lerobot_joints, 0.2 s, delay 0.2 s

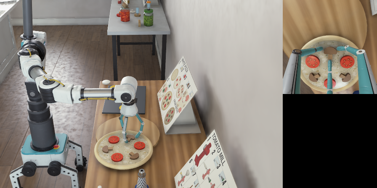R joints 95 66 -83 59 -94 94 -135, 604 -555 40, 0 0 -100, 61 -79 0, 58, tips 0 -35 200, 31 18 199, -31 18 199. Torso joints 251. Base. Camera 607 -1894 1066, 4 86 -50, 100 -4 0
{"j1.pos": 95.3, "j2.pos": 65.9, "j3.pos": -83.1, "j4.pos": 59.1, "j5.pos": -93.6, "j6.pos": 93.7, "j7.pos": -134.9, "grip.pos": 33, "thumb_x.pos": 0.0, "thumb_y.pos": -35.1, "thumb_z.pos": 199.7, "index_x.pos": 30.7, "index_y.pos": 17.7, "index_z.pos": 199.4, "middle_x.pos": -30.8, "middle_y.pos": 17.7, "middle_z.pos": 199.4, "t1.pos": 250.7, "forward.pos": 0.0, "left.pos": 0.0, "turn_left.pos": 0.0}

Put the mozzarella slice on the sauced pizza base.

{"j1.pos": 96.4, "j2.pos": 66.1, "j3.pos": -82.8, "j4.pos": 59.8, "j5.pos": -93.8, "j6.pos": 95.1, "j7.pos": -134.4, "grip.pos": 34, "thumb_x.pos": 0.0, "thumb_y.pos": -36.1, "thumb_z.pos": 199.7, "index_x.pos": 31.9, "index_y.pos": 18.6, "index_z.pos": 199.4, "middle_x.pos": -30.9, "middle_y.pos": 17.7, "middle_z.pos": 199.4, "t1.pos": 250.7, "forward.pos": 0.1, "left.pos": -0.1, "turn_left.pos": 0.0}
